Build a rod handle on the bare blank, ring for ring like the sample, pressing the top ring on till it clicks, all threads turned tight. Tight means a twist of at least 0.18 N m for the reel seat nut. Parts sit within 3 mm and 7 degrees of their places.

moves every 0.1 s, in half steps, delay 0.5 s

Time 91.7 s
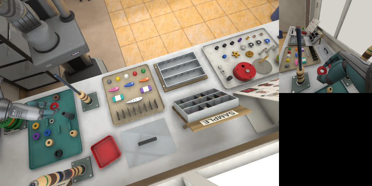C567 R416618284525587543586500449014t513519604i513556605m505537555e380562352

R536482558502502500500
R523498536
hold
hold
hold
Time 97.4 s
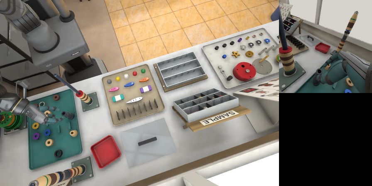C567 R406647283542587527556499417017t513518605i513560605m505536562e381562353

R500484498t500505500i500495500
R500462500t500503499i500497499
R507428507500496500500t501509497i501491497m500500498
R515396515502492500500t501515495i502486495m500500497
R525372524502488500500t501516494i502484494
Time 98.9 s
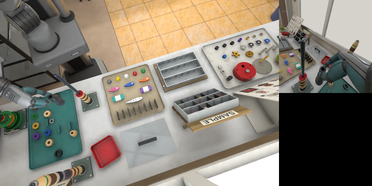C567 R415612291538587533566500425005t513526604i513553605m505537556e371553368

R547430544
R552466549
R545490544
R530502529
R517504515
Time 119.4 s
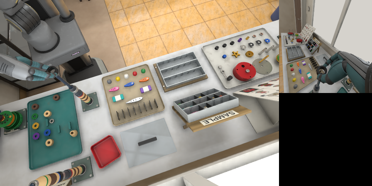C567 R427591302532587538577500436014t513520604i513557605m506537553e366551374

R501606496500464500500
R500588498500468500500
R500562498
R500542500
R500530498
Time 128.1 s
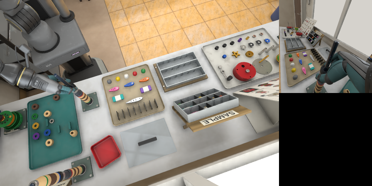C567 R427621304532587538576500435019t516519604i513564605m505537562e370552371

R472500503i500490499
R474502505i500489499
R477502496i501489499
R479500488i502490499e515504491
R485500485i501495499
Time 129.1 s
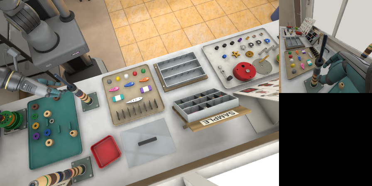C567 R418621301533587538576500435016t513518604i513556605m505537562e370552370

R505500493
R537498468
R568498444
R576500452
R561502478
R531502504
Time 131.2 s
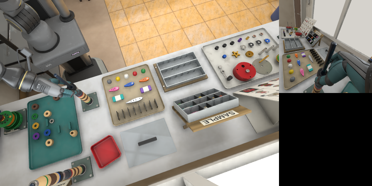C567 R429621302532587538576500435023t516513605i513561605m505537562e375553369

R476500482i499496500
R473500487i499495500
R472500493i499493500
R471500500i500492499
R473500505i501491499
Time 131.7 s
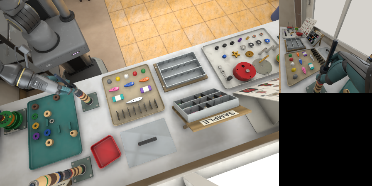C567 R426621304532587538576500436020t514518604i513565605m505537562e371552371

R474500505i501490499
R477500498i502490499
R486500482i502490499
R521500453i501494499
R558500431i500503500e575536448
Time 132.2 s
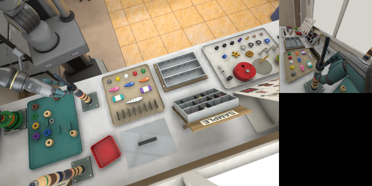C567 R421621302533587538576500435020t513518604i512565606m505537562e371552370

R571500445i499505500
R561502478
R531500504i500503500
R509500516
R498500519
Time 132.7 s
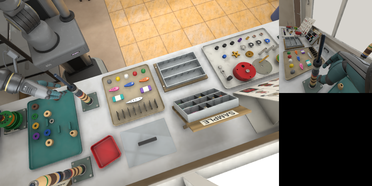C567 R420621299532587538576500435015t513518604i513555605m505537562e372553369

R494500524
R495500527t504499501
R498500529t505498501
R503500528t507498501
R511500526
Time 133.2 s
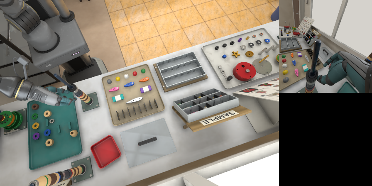C567 R428621295532587538576500435018t510518604i513561605m505537562e380556365

R517500523t509501500
R516500519t508504500
R503500524
R485500525t504507499
R474500515t500505499
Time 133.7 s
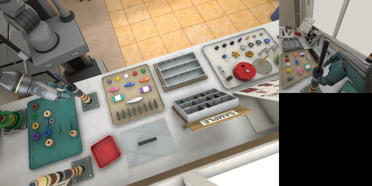C567 R427621299532587538576500435022t509515605i513561605m505537562e376554368

R476500501t497501500
R481500487t496499500
R480500482t496499500i499497500
R476498484
R473498487i499495500
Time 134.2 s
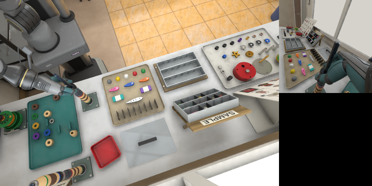C567 R428621304532587538576500435018t518518604i513561605m505537562e373553371

R472500493i500493500
R471500500i500491499
R472500503
R474500505i501489499
R477500496
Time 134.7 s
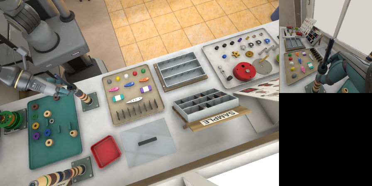C567 R424621303532587538576500435021t513518604i512566606m505537562e372553370

R484500483i502491499
R521500453i501495499
R558500433i500503500
R571502447i500505500
R558502476i500505501e543518481
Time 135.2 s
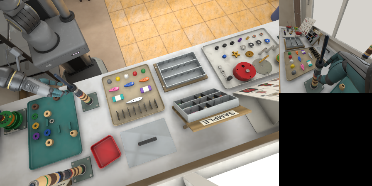C567 R419621302533587538576500435019t513518604i512562605m505537562e371552371

R531500504
R511498514
R498500519
R494500524
R495500527t504499501
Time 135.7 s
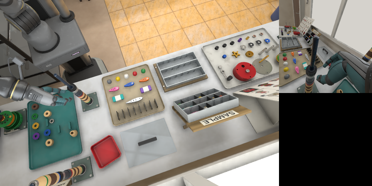C567 R426621294532587538576501435017t513518604i513559605m505537562e378556365

R498500529t505498501
R503500528t507498501
R511500526t508499501
R517500523
R518500519t507504500
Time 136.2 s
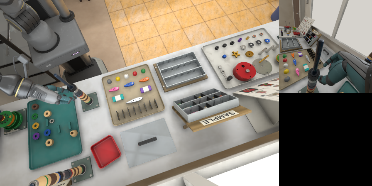C567 R427621296532587538576500435017t509519604i513561606m505537562e379555366

R505500515
R492500512t504507499
R485500507t502506499
Rt499503499
Rt496500500
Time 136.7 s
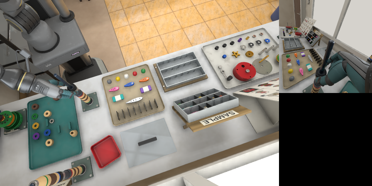C567 R428621301532587538576500435024t513512605i513561606m505537562e376554369

hold
Rt497498500
hold
R498500500
R495500507
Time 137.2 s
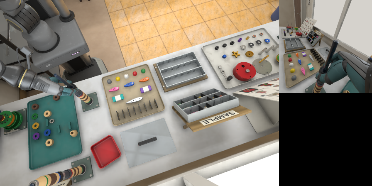C567 R428621303532587538576500435017t517519604i513561606m505537562e374553371

R492500512
R489500508
R487498496
R485498487i500497499
R482498483
R476500484i499495499
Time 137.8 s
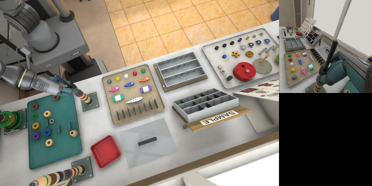C567 R427621304532587538576500435019t513517604i513562606m505537562e373552371

R473500487i499493499
R470500494
R471500500i501491499
R473500505i501490499
R476500505i502489499
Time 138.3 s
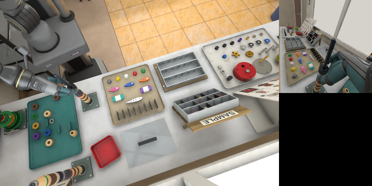C567 R425621303532587538576500435021t513517604i513566606m505537562e373552371

R477500496i502489499
R486500482i502489498
R521498453i501493499
R558498433i500503500
R571502447i499506501
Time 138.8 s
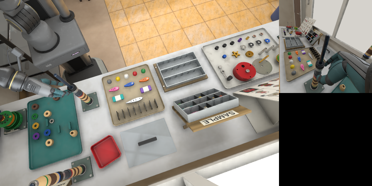C567 R420621302533587538576500435021t513517604i511565605m505537562e372552370

R558502476
R531502504
R509498515
R498500519
R494500524
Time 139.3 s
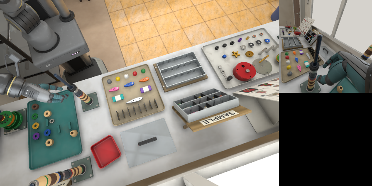C567 R423621296532587538576500435017t513517604i513557604m505537562e376554367

R495500527
R498500529t505499501
R503500528t506499501
R511500526t507500501
R517500523t508501501
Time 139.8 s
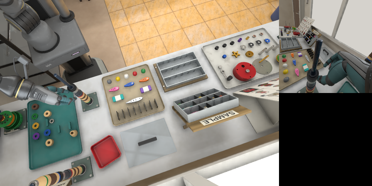C567 R428621295532587538576500435018t510518604i513560605m505537562e379556365

R518500519t508503500
R503500524t506506500
R485500525t504507499
R474500515t501506499
R476500501t497501500
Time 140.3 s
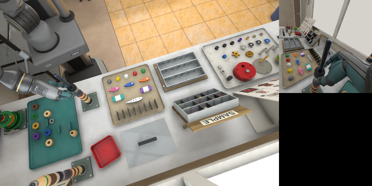C567 R427621300532587538576500435022t510514605i513560605m505537562e376554368

R482500489t496499500
R480500483
R475500485t498499500i500496500
R473500487i500495500
R470500494i500493500
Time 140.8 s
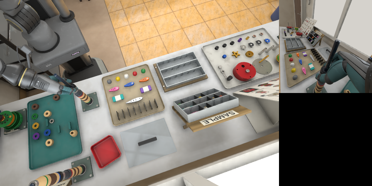C567 R427621305533587538576500435018t517519604i513562605m505537562e372552371

R469500500i500491499
R472500503i501490499
R474500505i501489499
R477500496i502489499e506502499
R486500482
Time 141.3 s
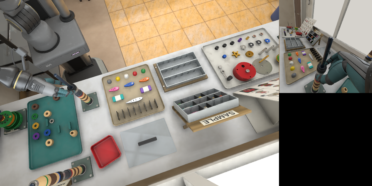C567 R424621302533587538576500435021t513518605i512567606m505537562e372552370

R521500453i501495499
R558500431i500503500
R571502447i499505501
R558502476i499505501
R531500504
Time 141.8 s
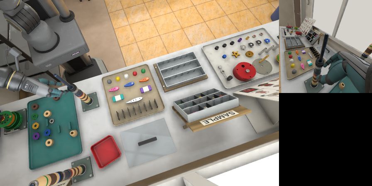C567 R418621302533587538576500435017t513518605i513558605m505537562e371552370

R509498515
R498500521
R494500524
R495500527t503499500
R500500529t505498500
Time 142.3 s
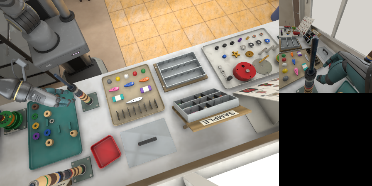C567 R427622294532587538576500435018t513518605i513560606m505537562e381557364

R503500528t506498501
R511500526t508499501
R517500523
R516500519t508504500
R500500522
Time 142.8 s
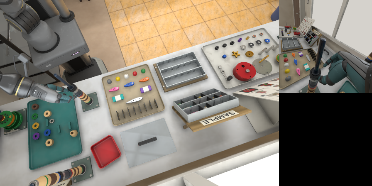C567 R427621297532587538576500435018t508518604i513561606m505537562e379555366

R483500526t504507499
R474500515t500505499
R478500502t497501500
R482500489t496499500
R480500483i500497499
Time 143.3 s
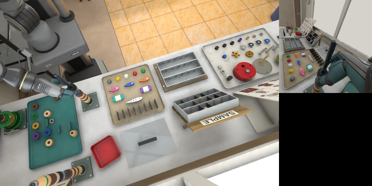C567 R429621302532587538576500435023t515513605i513561606m505537562e376553369

R476500482t498499500i500496499
R473500487i500494499
R470500494i500493499
R469500500i500491499
R472500503i501490499
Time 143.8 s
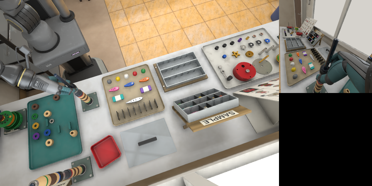C567 R426622304532587538576500435020t514518604i513565606m505537562e372552371

R474500505i502489498
R477500496
R479500488i502491499
R485500485i501496500
Ri500503501
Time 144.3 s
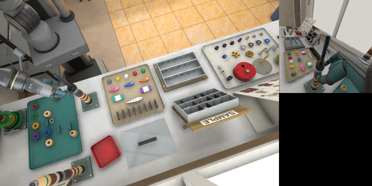C567 R421622302533587538576500435021t513517604i512566606m505537562e372552370

Ri499505501
hold
hold
R537498468e544518477
R568500444
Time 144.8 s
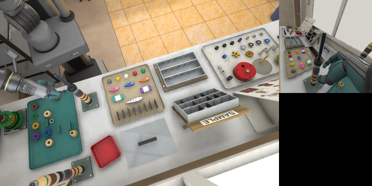C567 R417622301533587538576500435016t513517604i514556604m505537562e372552370

R579500448
R562502475
R533500502
R511500516
R498500521
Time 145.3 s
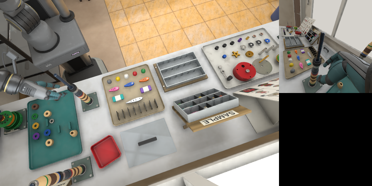C567 R420621297532587538576500435018t513517604i513560605m505537562e377554367

R494500524
R493500528
R498500529t505499501
R504500530t506499501
R511500526t508499501
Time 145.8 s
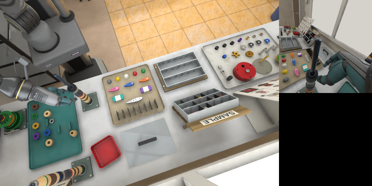C567 R428622295532587538576500435018t510518604i513560605m505537562e381557365

R516500521t508501500
R518500519t508503500
R502500522t506506499
R485500525t504507499
R475500517t501505499
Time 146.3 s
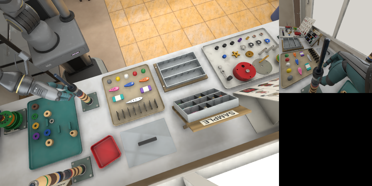C567 R427622299532587538576500435021t509515605i513560605m505537562e378554368

R476500503t497501500
R482500489t496499500
R480500482
R476500482t498499500
R473500487i500495499
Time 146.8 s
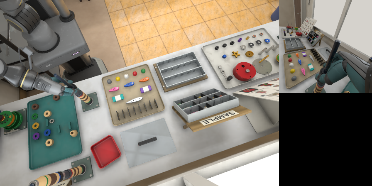C567 R428622304532587538576500435018t517518604i513560605m505537562e375553371

R470500494i500493499
R469500500i500492499
R470500504i500490499
R474500505i501489499
R477500496i501489499
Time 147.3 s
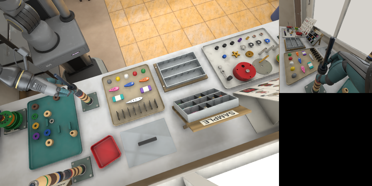C567 R425622303532587538576500435021t514518604i513566606m505537562e374553370

R479500488i502490499
R485500485i501494499
Ri500503500
Ri499505501
Ri500505501
